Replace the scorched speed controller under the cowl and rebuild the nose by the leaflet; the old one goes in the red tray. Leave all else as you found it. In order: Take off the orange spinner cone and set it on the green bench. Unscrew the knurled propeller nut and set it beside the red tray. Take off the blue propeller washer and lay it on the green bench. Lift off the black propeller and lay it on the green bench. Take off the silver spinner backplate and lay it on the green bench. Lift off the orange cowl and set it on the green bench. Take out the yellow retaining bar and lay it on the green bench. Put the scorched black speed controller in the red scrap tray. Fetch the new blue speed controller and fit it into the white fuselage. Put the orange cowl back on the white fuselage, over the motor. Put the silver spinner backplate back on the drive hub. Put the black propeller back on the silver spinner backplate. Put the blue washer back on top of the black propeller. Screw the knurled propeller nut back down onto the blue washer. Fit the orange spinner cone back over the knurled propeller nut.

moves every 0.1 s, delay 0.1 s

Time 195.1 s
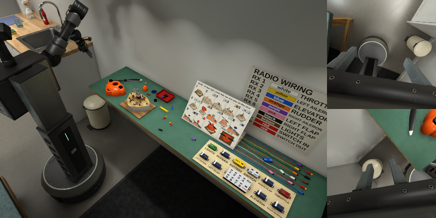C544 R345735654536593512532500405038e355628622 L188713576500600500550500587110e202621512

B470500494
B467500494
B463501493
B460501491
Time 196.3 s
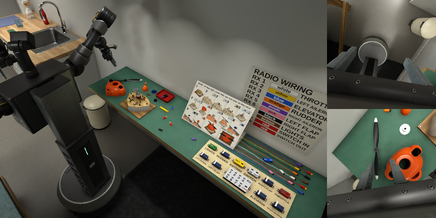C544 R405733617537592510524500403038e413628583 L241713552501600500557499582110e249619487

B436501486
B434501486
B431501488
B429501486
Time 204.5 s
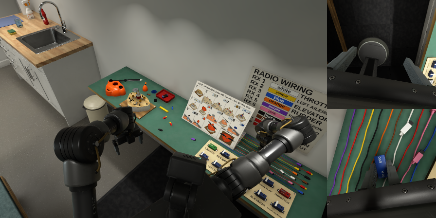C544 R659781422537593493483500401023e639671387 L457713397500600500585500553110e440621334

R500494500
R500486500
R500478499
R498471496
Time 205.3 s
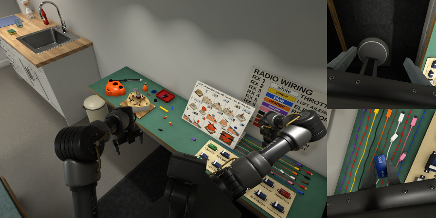C544 R657761417537593493482500402023e637656381 L458713398500600500585500553110e440621334

R487447468500503500500
R486447468500503500500
R486447468499504501500
R487449468499504501500
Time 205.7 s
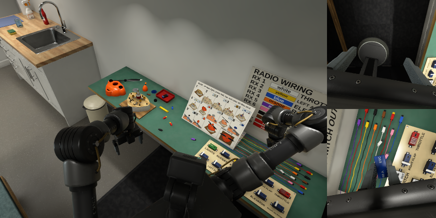C544 R651739404537593493478501402023e633637366 L457713397500600500585500553110e440621334

R487451469499503500500e488473455
R489458472499503500500e490480459
R492469479
R495481488
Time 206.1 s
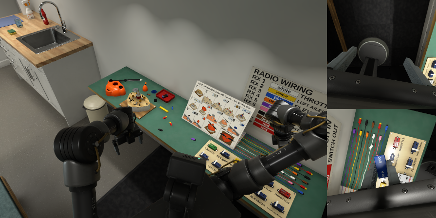C544 R646718391536593490474500404023e626624346 L457713397500600500585500553110e440621334

R497492496500501500500
hold
hold
hold
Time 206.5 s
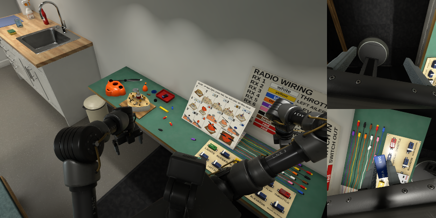C544 R645716391536593490473500404023e625622344 L457713398500600500585500553110e440621334

R500501499
hold
hold
R500500500
hold
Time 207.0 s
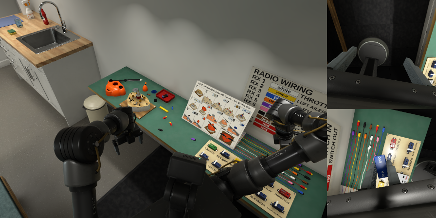C544 R645716390536593490473500404023e625622344 L457713397500600500585500553110e440621334

R500500499
hold
hold
L500501500
B502500501
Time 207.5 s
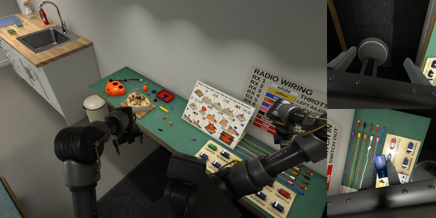C544 R645716390536593490473500404023e625622344 L457713397500600500585500553110e440621334

B505500502
B509500502
B513500503
B517500504
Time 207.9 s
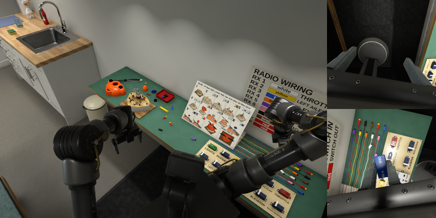C544 R644716393536593490473500404023e623622346 L456713399500600500584500554110e439621335

B521500505
B524500505
B528500506
B532500506
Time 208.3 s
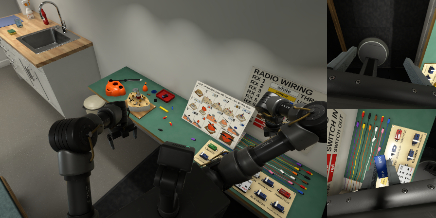C544 R637716403536593491475500403023e618622355 L449713407500600500583500555110e434621342

B535500507
B538500509
B541500510
B545500510
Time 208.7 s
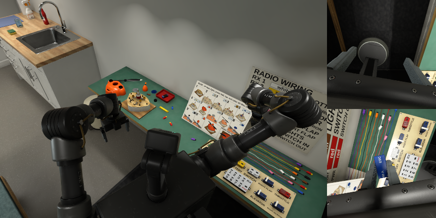C544 R624716422537593492477500403023e605622375 L436713420500600500582500557110e421621356

B548501510
B550501511
B553501511
B556501511
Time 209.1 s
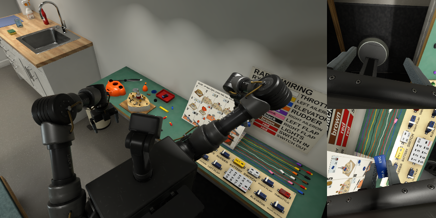C544 R609716441537593493480500402023e594622391 L421713434500600500580500560110e411621367

B559501511
B561501512
B563501513
B565501513
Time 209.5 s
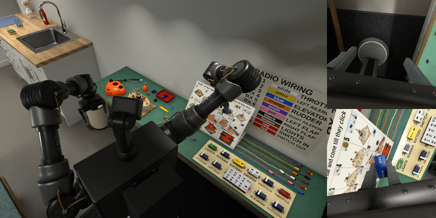C544 R586716470537593494485500401023e571622421 L399713454500600500577500563110e389621389

B567501514
B569501515
B571501514
B572501514
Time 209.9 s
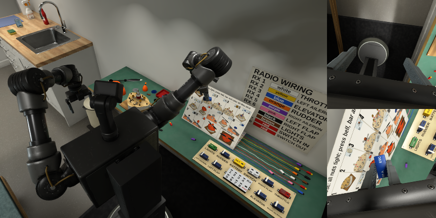C544 R564716494537593496488500401023e554622442 L378713471500600500575500566110e374621404

B572501515
B573501515
B574501516
B574501516
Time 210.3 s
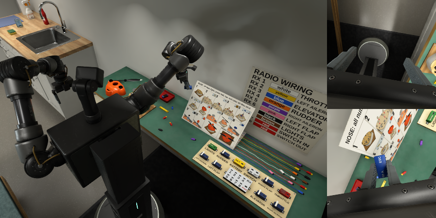C544 R537716523538593498493500400023e529622470 L351713492500600500572500570110e350621424

B575501516
B577501516
R499501500 B575501516
B574501516
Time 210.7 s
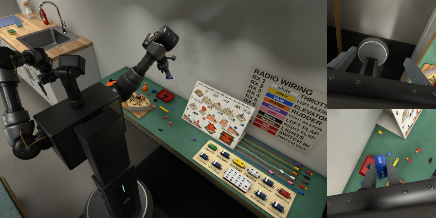C544 R507716552538593499498500400023e502622498 L323713511500600500568500573110e326621443

B576501516
B575501516
B575501516
B573501516
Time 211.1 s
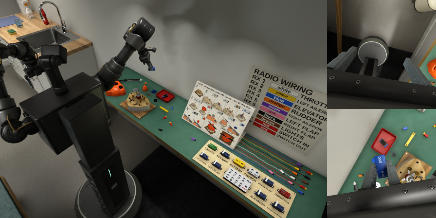C544 R470716583538592501504499400023e467622529 L288715533501600499564500577110e294620464

B572501516
B569501515
B568501514
B568501514
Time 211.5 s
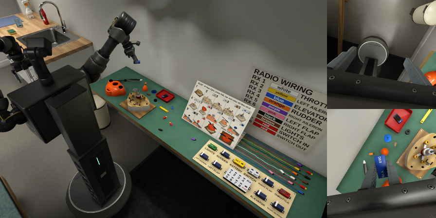C544 R445716602537593503508501400023e447622546 L267713544500600500561500579110e276619475

B565501514
B562501514
B559501512
B557501512
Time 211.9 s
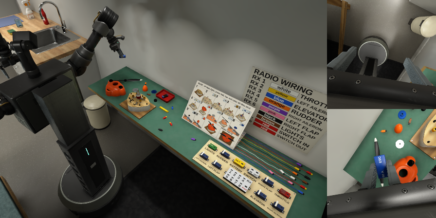C544 R416716623538593504512500401023e420622567 L239713558500600500558500582110e252619489

B556501511
B554501510
B550501510
B547501509
